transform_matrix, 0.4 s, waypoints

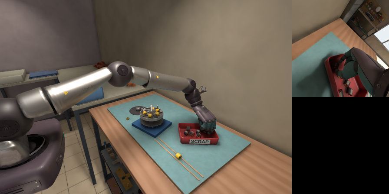R 773 -12 41, 0 0 -100, 25 -97 0, 12, tips 15 27 124, 15 67 125, 6 42 71, -10 41 62, -22 39 57. Base. Camera 273 -457 502, 35 84 -41, 92 -40 -3
matrix: 0.967 0.255 0.001 0.773 0.255 -0.967 -0.001 -0.012 0.000 0.002 -1.000 0.041; gripper: 0.012; thumb: 0.015 0.027 0.124; index: 0.015 0.067 0.125; middle: 0.006 0.042 0.071; ring: -0.010 0.041 0.062; little: -0.022 0.039 0.057
base: 0.000 0.000 0.000

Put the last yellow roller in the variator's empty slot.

matrix: 0.983 0.185 0.000 0.723 0.185 -0.983 -0.003 -0.029 0.000 0.003 -1.000 0.081; thumb: 0.015 0.028 0.124; index: 0.014 0.066 0.125; middle: 0.006 0.043 0.073; ring: -0.010 0.042 0.064; little: -0.021 0.039 0.059
